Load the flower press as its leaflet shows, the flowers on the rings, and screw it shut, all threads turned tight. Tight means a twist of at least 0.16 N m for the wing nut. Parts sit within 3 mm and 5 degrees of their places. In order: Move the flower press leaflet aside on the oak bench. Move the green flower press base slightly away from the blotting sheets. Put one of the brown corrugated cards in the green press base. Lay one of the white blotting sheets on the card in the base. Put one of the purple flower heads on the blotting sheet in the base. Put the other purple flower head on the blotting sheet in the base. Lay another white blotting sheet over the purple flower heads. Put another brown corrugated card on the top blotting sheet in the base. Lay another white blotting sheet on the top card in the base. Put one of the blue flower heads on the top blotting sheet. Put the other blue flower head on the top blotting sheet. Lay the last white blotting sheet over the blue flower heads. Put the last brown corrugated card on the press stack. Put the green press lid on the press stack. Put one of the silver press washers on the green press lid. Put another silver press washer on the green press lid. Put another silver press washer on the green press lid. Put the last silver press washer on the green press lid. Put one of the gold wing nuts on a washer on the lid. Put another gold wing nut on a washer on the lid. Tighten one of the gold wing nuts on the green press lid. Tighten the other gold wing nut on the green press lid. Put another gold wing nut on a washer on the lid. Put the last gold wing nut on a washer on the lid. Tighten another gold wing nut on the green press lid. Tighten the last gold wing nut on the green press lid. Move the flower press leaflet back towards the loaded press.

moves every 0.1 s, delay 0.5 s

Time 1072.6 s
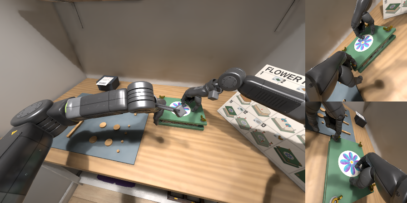C541 R548593347498600501426498567022t515521624i515572626m507543575r490540566l479539559e620554275 L508592327501600503460503408025t515479624i515422626m506457575r490460566l478461560e420562300 E500530

L510500513i499494501
L514500508i498492501
L516500500i498491502
Rt500498500 L514500494i499492501
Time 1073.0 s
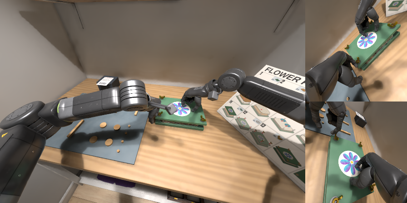C541 R548594348498600501426498567022t515521624i515572626m507543575r490540566l479539559e620554276 L503592330502600502460503408019t515479624i516434624m506457574r490460566l478461560e416562299 E500530

Rt500499500 L509499493i500494501
hold
Ri500500501 Li501500500
Li501502500
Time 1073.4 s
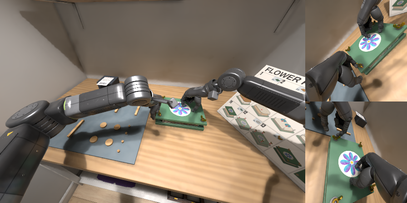C541 R548594348499600501426498567022t515520625i515572625m507543575r490540566l479539559e621554276 L506592336501600502460503408019t515479624i515433625m506457575r490460566l478461560e419562300 E500530

Rt500499501
Li501504499
Rt500500501
Li501505499
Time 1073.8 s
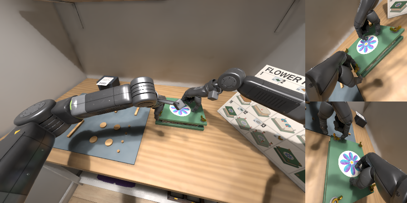C541 R548594348499600501426498567022t515520624i515572625m507543575r490540566l479539559e620554276 L510592334501600502461503408024t515479624i514423626m506457575r490460566l478461560e422562301 E500530

hold
Li502505499
Li502506499
Rt499499500 Li501506500
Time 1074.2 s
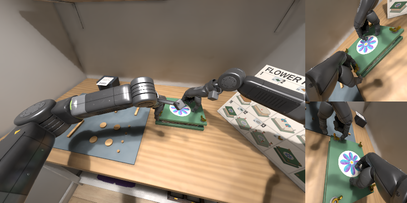C541 R548594348499600501426498567022t515521625i515573626m507543575r490540566l479539559e620554276 L510592334501600502461503408024t515479624i514424626m506457575r490460566l478461560e422562301 E500530

hold
hold
Rt499499500 L500500500501500500500i501506499
L499500502503500499500t500498500i500504499
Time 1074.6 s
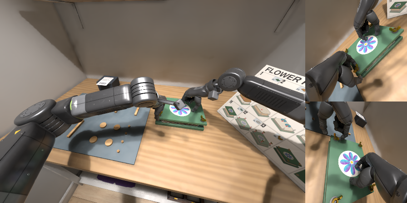C541 R548594347499600501426498567022t515521625i515573626m507543575r490540566l479539559e620554276 L510592334501600502460503408023t515479624i515425625m506457575r490460566l478461560e422562301 E500530

L499500503503500499500t500493500i500501500
L499500503503500499500t500494500i500501500
L499500503503500499500t500490498i501512498m500500498r500500499l501499499
Rt500499500 L499501504504500498500t502476492i504529491m500500497r500500497l501500497
L498501504504500498500t500501501i500500501m500500501r500500501l501500500
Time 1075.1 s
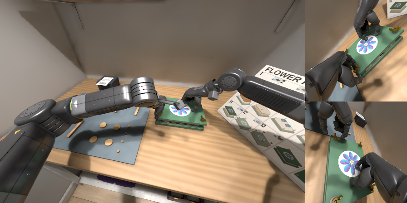C541 R548594347499600501426498567022t515521625i515573626m507543575r490540566l479539559e620554275 L510592334501600503460503408022t515479624i515427626m506457574r490460566l478461560e422562301 E500530

L499501502503502499500t499505503i499492502m500500502l500500501
L499501501501513500500t500500501i500505499m500500501r500500501l500500501e488501496
L499500501501524500500t501493498i501511497m500500498r500499498l500500499
Ri500499499 L498499501500531499500t501491497i501512497m500500497r500500497l500500498
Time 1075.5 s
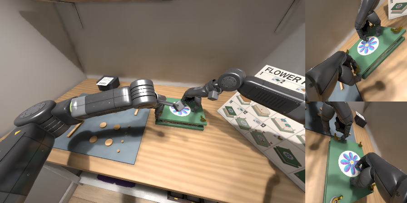C541 R548594348499600501426498567022t515521624i515573626m507543575r490540566l479539559e620554276 L510592336503600507460507408013t515472624i516431625m506457574r490460566l479461560e422563301 E500530

L498499500500533499500t500491497i501509497m500500497r500500497l500500498
L499499500500533499500t499490497i501510497m500500497r500500497l500499498
L499499500500533500500t499490497i502512497m500500497r500500497l501499498
Rt500500501 L500498500500533500500t498489496i502513496m500500497r500500497l501499498
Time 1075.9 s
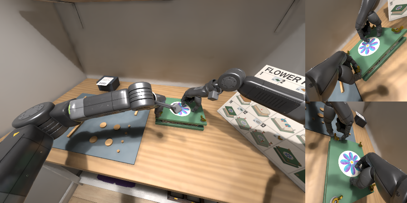C541 R548594348498600501426498567022t515521624i515573626m507543575r490540566l479539559e620554276 L510593337505599511455512411006t515467624i516435625m507457574r490460566l479461559e419564300 E500530

L500499499500533500500t498487496i503515495m500500497r500500497l500499498
L501499499500533499500t497486495i503517494m500500497l500500498
L501499498500532499500t496485495m500500497r500499498l500500498
L501499497500522500500m500500497r500499498l500499498
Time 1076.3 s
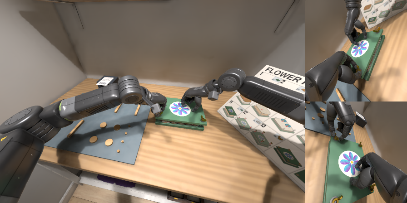C541 R548594348499600501426498567022t515521624i515572625m507543575r490540566l479539559e621554275 L510593337509599507422512438002t518464623i516439624m507456570r490460562l479461557e413566297 E500530

Rt499501500
Lt493489497i502513496m500499498r500499499l500499498
Lt493492498i502510497
Lt493495499i501508498r499499499
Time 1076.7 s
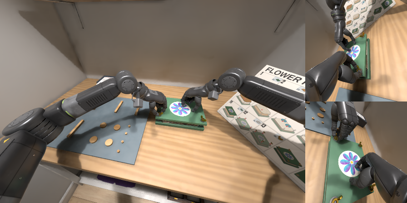C541 R548594347499600501426498567022t515521625i515572625m507543575r490540566l479539559e621554275 L510593338511599503404512477001t522463623i516439625m507456567r490460559l479459554e415568297 E500530

L500499496498492500500t493496499i501507498m500500501r499499500l500500501
L500500496496474500500t492504499i500500499m500502503r500500503l501502502e486492496
L500500496495459500500t493512500i500492500m499501506r500502508l500501504
L500499497495453500500t495514500i500489500m499500509r500501505l500501505
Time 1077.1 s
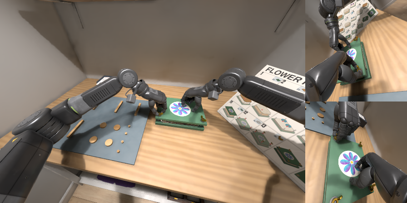C541 R548594347499600501426499567021t515521625i515572625m507543575r490540566l479539559e621554275 L510593338512599501401512494001t523463624i515439625m507456563r490458557l478458551e418569298 E500530

R501502499 L500496499496461500500t497512501i500489501l500501503
R501496500e501496498 L500491500498478500500t499505500i500495500m500500505r500500502l500500502
R501486498501501500500t500499500 L500485500i500499500m500500502r500501503l501500502
R503472495501502500500 L499476499500499501500
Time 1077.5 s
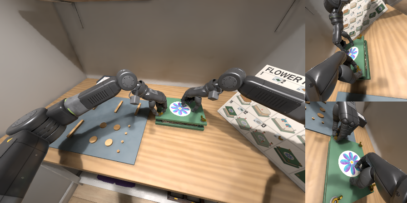C541 R548593347499600501426498567021t515521625i515572625m507543575r490540566l479539559e621553275 L510593337512599500404512473004t519466624i515438625m507457565r490458559l478460553e415568298 E500530

R507463488500506500500t501494500i500506501 L498470498500499502500t500505500i500496500
R512460480500510500500t501488500i500512501 L498465498500498503500t500511500i500490500l500500501
R517462473500515500500t500489500i500511500 L497465498500497504500t500511500i500490500
R520467468499517499500 L497468498500496506500
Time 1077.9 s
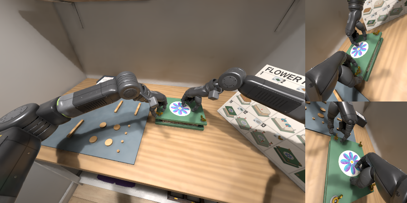C541 R548593347499600501426499567020t515522625i515572625m507543575r490540566l479539559e620553275 L510591337512599500425509435023t515479624i515427625m506457574r490459564l478460557e412563297 E500530

R520471469499517499500 L497472498500496506500l500501501
R517475472499516499500 L497476498500497505500
R513481478499513500500e508491483 L497481499499497504500
R509486484499509500500 L498486499l501500500
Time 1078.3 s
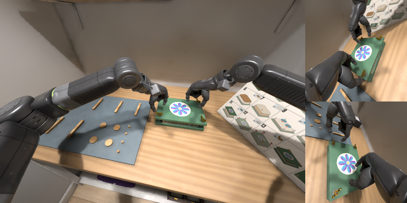C541 R552580342499600501433498574033t515514625i515581626m507543575r490540566l479539559e623549272 L509579337509600500426507433033t515486624i515420625m506456574r490460566l478460559e414557298 E500530

R505491490499505499500 L498491499500499501500
R502496495
hold
hold
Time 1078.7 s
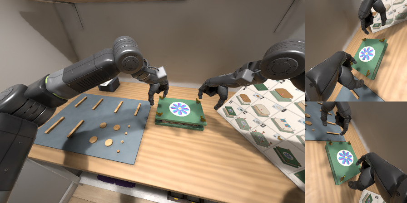C541 R560569331500600501451499587039t515509625i515584625m507543575r490540566l479539559e628545262 L508569337502600500429502430040t515491624i515416625m506456574r490460566l478461560e417548299 E500530

hold
hold
hold
R499496499 L499496499
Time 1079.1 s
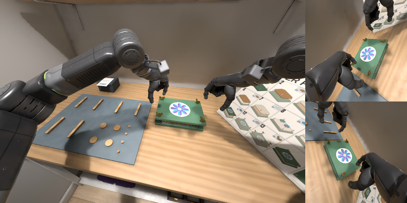C541 R562567328500600500457500590039t515509625i515584625m507543575r490540566l479539559e630544259 L508567337500600500430500429040t515491624i515416625m506456574r490460566l479461560e419546299 E500530

R499490498e499502503 L499490498e505499500
R499481497501500500500e498499504 L499481497501500500500e507496499
R499474497e496495505 L500474497e510493497
R499470498501500500500e494489505 L499470498e511488496
R498470499e494485504 L499470499e510484494
R499473499e495483502 L499474499e508483494
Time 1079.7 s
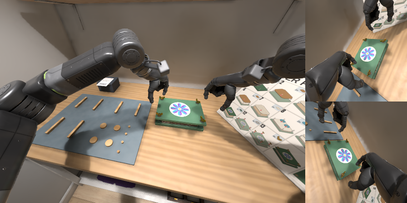C541 R562567328500600500457500590039t515509625i515584625m507543575r490540566l479539559e630544259 L508567337500600500430500429040t515491624i515416625m506456574r490460566l479461560e419545299 E500530

R499477499e495484501 L499478500e507484494
R499477500e495484501 L499477500e506483494
R499476500e495483501 L499476500e507482494
R498476499e495483501 L499477499e507483495
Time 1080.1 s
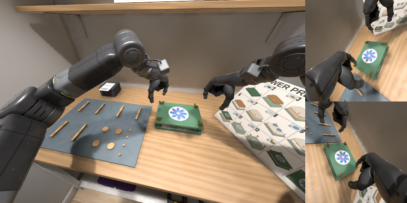C538 R562565332500600501457499590039t515509625i515584625m507543575r490540566l479539559e628549265 L508565341500600501430501429040t515491624i515416625m506456574r490460566l479461560e422550303 E500530

R499477500e495484502 L499478499e507484495
R499478500499500500500e494485503 L499478500500500500500e507485496
R499481500e494489503 L499481500e508488496
R499487500e495493502 L499487500e507493496
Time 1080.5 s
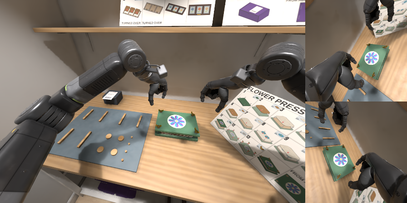C536 R562567338500600501457499590039t515509625i515584625m507543575r490540566l479539559e627555272 L508567348500600501430501429040t515491624i515416625m506456574r490460566l479461560e425555307 E500530

Re496500502 Le506499498
hold
L499500499499500500500
hold
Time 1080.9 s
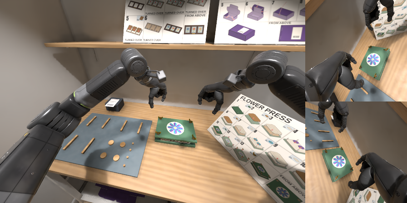C533 R562569344500600500457499590039t515509625i515584625m507543575r490540566l479539559e625559277 L508569353500600501430500429040t515491624i515416625m506456574r490460566l479461560e427559310 E500530

L499497499500500500500
L499498498
Rt500499500i500501500
Rt500495500i501507501m499501511r500499505l500499501
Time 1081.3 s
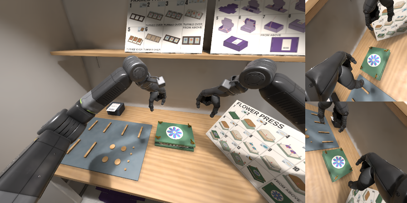C532 R562573346500600500457500590039t515509625i515584625m507543575r490540566l479539559e623564281 L508573356500600500430500429040t515491624i515416625m506456574r490460566l479461560e429565312 E500530

Rt500487500i503512501m498510531r499502525l501498515
Rt500482499i505517499m498538546r496527550l499510538
Rt500484499i505512499m498559536r496558547l494543545
Ri503508498m500543517r498557525l492564525
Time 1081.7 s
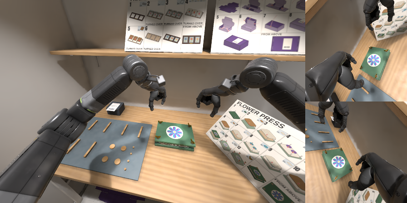C532 R562572346500600500457500590039t515509625i515584625m507543575r490540566l479539559e623564280 L508572355500600500430500429040t515491624i515416625m506456574r490460566l479461560e429564311 E500530

Rm500524501r501533505l493551503
Rm500510499r501515498l499522494
Rr501509498l501507496
Rr500506499l501504498
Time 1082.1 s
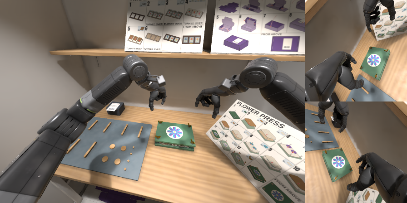C532 R562572346500600500457500590057t515500625i517595626m505548599r490539585l480536570e623564280 L508572355500600500430500429040t515491624i515416625m506456574r490460566l479461560e429564311 E500530

hold
hold
R503498499500502500500t500510501i500497500m500494500r500494500l500494503
R509498499499505500500t500515501i500491500m500489500r500488500l500492504
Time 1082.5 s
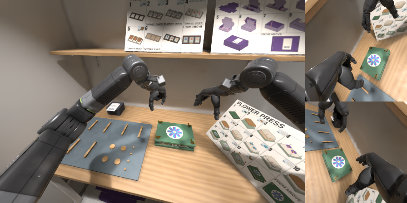C532 R562572346500600500457500590096t515488623i521602625m504603625r487601623l471601604e623564280 L508572355500600500430500429040t515491624i515416625m506456574r490460566l479461560e429564311 E500530

R517497498499510500500t500514501m500488500r500489500
R524497497498514501500t500512500i500495498m500488500r500489500l500495503
R530497496498517501500t500513500i500493499m500488500r500489500l501492503
R535497496497519501500t500513500i500489500m500488500r500489500l501492503
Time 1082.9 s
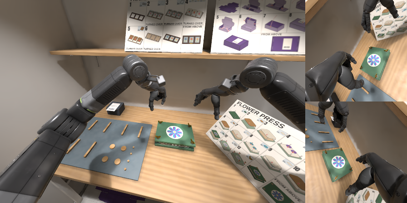C532 R562572346500600500457500590096t515488623i521602625m504606625r487607622l472604602e623564280 L508572355500600500430500429040t515491624i515416625m506456574r490460566l479461560e429564311 E500530

R536497497497520500500t500512500i500487500m500488500r500489500l500490501
R537496497497520500500t500509500i500488500m500488500r500488500l499491500 L498499499
R536496497498520501500t500503500m500497500r500492500l499492499
R536496497498521501500t501509498i500494499m500497499r500493500l500492499
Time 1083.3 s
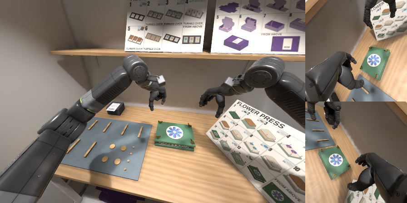C532 R568572346499600498468501595072t515505624i521592626m504592625r488593622l472596607e625563278 L508572355500600500430500429040t515491624i515416625m506456574r490460566l479461560e429564311 E500530

R537497496497521501500t500499500i500498500m500497500r500498500l500501500
R536497496497520500500t500504500i500497500m500498500r500497500l500497500
R537496496497520500500t502520495i500488498m500494499l500497500
R536496496498520500500t500502500i500499500m500499500
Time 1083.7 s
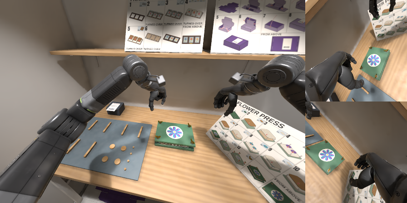C532 R582571345497600495494505600042t515520624i521577625m504576625r488578622l473581610e628562272 L508572355500600500430500429040t515491624i515416625m506456574r490460566l479461560e429564312 E500530

R536496496498520501500t499494501m500499500
R537497497497520501500i500505501
R537497497497520501500
R536497496497520500500
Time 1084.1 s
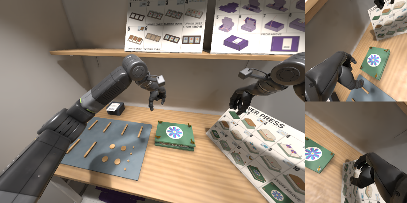C532 R597570344493599493521509597034t515523624i521572625m504572625r488572622l472577609e631562267 L507572355500600500430500429040t515491624i515416625m506456574r490460566l479461560e429564312 E500530

R536497496498520500500e501495498
R535498496497520500500e500494500
R534500496497519500500
R532502496498518500500
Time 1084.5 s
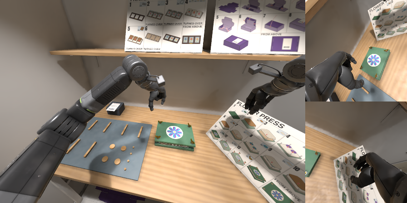C532 R612569343490599491547513587030t515525624i521570625m504570625r488571622l472573609e632561265 L507572356500600500430500429040t515491624i515416625m506456574r490460566l479461560e429564312 E500530

R530504497498517500500
R528505497498516500500
R526505497498515500500
R524505497498514500500
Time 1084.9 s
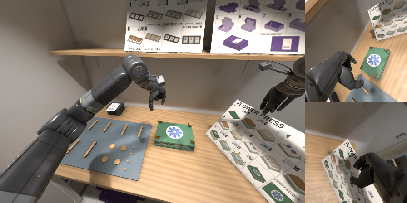C532 R626569342486599491569516571031t514524624i521570625m504570625r488571622l472573609e632559264 L507572356500600500430500429040t515491624i515416625m506456574r490460566l479461560e429564311 E500530

R519504497499511500500
R513502498499507500500
R506500498500504500500
R502499499
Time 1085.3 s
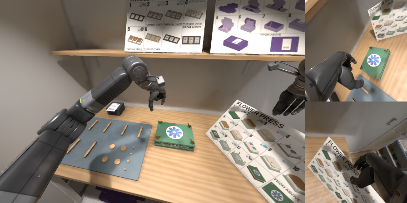C532 R639571341483598491583519552031t514524624i521570625m504570625r488571622l472573609e632559265 L507572356500600500430500429040t515491624i515416625m506456574r490460566l479461560e429564311 E500530

hold
hold
hold
R497504497
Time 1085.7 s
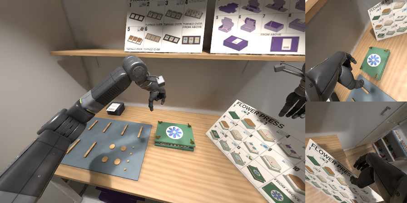C532 R647573341481598492590521538031t514524624i521570625m504570625r488571622l472573609e631559266 L507572356500600500430500429040t515491624i515416625m506456574r490460566l479461560e428564311 E500530

R496510496
R495516496
R495518497
R495518497
R495517497
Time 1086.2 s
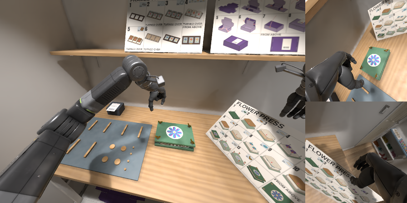C532 R648573341481598492591521537031t514524624i521570625m504570625r488571622l472573609e631559266 L507572356500600500430500429040t515491624i515416625m506456574r490460566l479461560e428564311 E500530

R496515497
R496512498
R497506498
hold
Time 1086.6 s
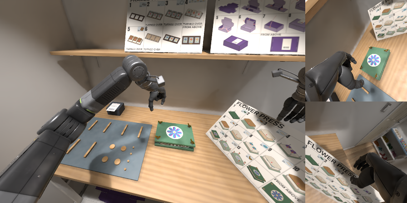C532 R647579340481598492591521537031t514524624i521570625m504570625r488571622l472573609e633561263 L507572356500600500430500429040t515491624i515416625m506456574r490460566l479461560e428564312 E500530

R499499499
Rt501503500i500498500m500498500r500496500l500497500
Rt501505500i500496500m500496500r500494500l500495500
Ri500496500m500496500r500494500l500495500
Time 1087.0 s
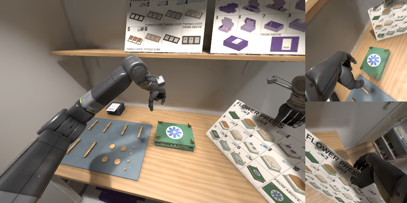C532 R645586339481598492591521537031t514524624i521570625m504570625r488571622l472573609e634563260 L507572356500600500430500429040t515491624i515416625m506456574r490460566l479461560e428564312 E500530

Rt500504500i500496500m500496500r500494500l500495500
Rt500503500i500496500m500496500r500494500l500495500
Rt500503500i500496500m500496500r500494500l500495500
Rt500503500i500496500m500496500r500494500l500495500
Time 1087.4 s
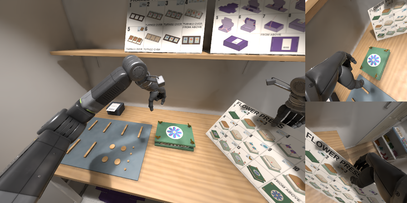C532 R645587339481598492591521537029t515525624i521569625m504569625r488568622l472571609e634564260 L507572356500600500430500429040t515491624i515416625m506456574r490460566l479461560e429564312 E500530

Rt500504500i500496500m500496500r500494500l500495500
Rt500504500i500496500m500496500r500494499l501494500
Rt500504500i500495500m500496500r500495499l501494500
Rt499504500i500495500m500496500l500494500
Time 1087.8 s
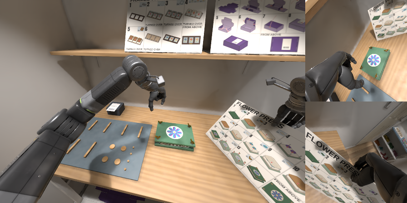C532 R645587339481598492591521537018t515530624i521564625m504564625r488561622l472565609e634564260 L507572356500600500430500429040t515491624i515416625m506456574r490460566l479461560e428564312 E500530

Rt499499500i500495500m500496500r500499500
Ri500495500m500495500l500498500
Ri500496500m500495500
Rt501507499i500498499m500500499
